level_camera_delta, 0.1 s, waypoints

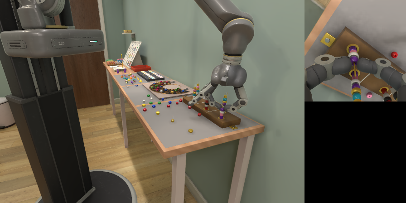R 260 274 607, -3 100 8, -83 -7 56, 7, tips 0 -18 158, 30 115 165, 0 12 160, -30 111 167. Base. Camera 1138, -1 36 93, 100 3 0

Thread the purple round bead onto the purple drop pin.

R500499500499500500496t500501499i500501499m500498500r500500500 B500500501
